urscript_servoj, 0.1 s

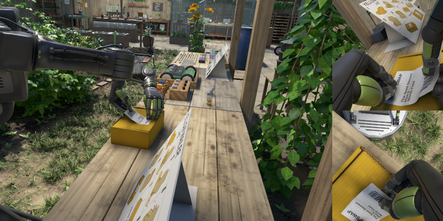R joints 79 -6 -95 72 76 -92 -67, 455 46 112, 53 -47 -71, -63 34 -70, 0, tips 15 39 124, 21 53 125, 4 50 125, -12 47 122, -27 49 110. L joints 60 11 -56 39 114 -80 -83, 531 2 92, -21 -39 -89, 8 90 -42, 0, tips 15 -44 123, 22 -52 126, 4 -49 124, -13 -50 121, -27 -52 110. Torso joints 443. Base. Camera 132 -898 514, 44 82 -37, 89 -45 5
servoj([1.3778, -0.0982, -1.6504, 1.2588, 1.3285, -1.6126, -1.1680]) # right
rq_move(255) # right
set_thumb([0.015, 0.039, 0.124]) # right
set_index([0.021, 0.053, 0.125]) # right
set_middle([0.004, 0.050, 0.125]) # right
set_ring([-0.012, 0.047, 0.122]) # right
set_little([-0.027, 0.049, 0.110]) # right
servoj([1.0433, 0.1856, -0.9693, 0.6772, 1.9811, -1.3978, -1.4501]) # left
rq_move(255) # left
set_thumb([0.015, -0.044, 0.123]) # left
set_index([0.022, -0.052, 0.126]) # left
set_middle([0.004, -0.049, 0.124]) # left
set_ring([-0.013, -0.050, 0.121]) # left
set_little([-0.027, -0.052, 0.110]) # left
set_torso([0.443])
set_base([0.000, 0.000, 0.0000])

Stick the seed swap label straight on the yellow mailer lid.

servoj([1.3782, -0.0973, -1.6501, 1.2597, 1.3283, -1.6124, -1.1681]) # right
rq_move(246) # right
set_thumb([0.015, 0.035, 0.124]) # right
set_index([0.021, 0.057, 0.125]) # right
set_middle([0.004, 0.054, 0.125]) # right
set_ring([-0.012, 0.052, 0.122]) # right
set_little([-0.027, 0.053, 0.110]) # right
servoj([1.0408, 0.1804, -0.9709, 0.6678, 1.9788, -1.3969, -1.4550]) # left
set_thumb([0.016, -0.051, 0.120]) # left
set_index([0.020, -0.044, 0.123]) # left
set_middle([0.005, -0.047, 0.123]) # left
set_ring([-0.013, -0.051, 0.121]) # left
set_little([-0.028, -0.052, 0.110]) # left
set_base([0.000, 0.000, -0.0001])
